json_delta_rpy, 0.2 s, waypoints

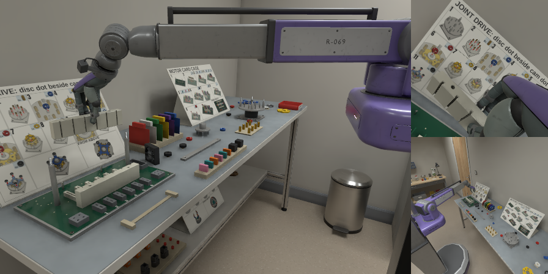R 824 245 189, 1 0 -100, 97 -23 1, 16, tips 15 32 122, 21 64 123, 4 61 122, -13 59 120, -28 59 108. Base. Camera 284 866 394, 30 -90 -32, -95 -32 2

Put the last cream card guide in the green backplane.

{"arm": {"position": {"x": 12.2, "y": 21.2, "z": -43.4}, "rotation": {"roll": -0.1, "pitch": 0.1, "yaw": 6.0}, "grip": 0.01, "thumb": {"thumb_x": 0.1, "thumb_y": 12.1, "thumb_z": -4.1}, "index": {"index_x": -0.2, "index_y": -6.4, "index_z": -1.2}, "middle": {"middle_x": 0.2, "middle_y": -4.0, "middle_z": -1.6}, "ring": {"ring_x": -0.1, "ring_y": -2.4, "ring_z": -0.8}}}
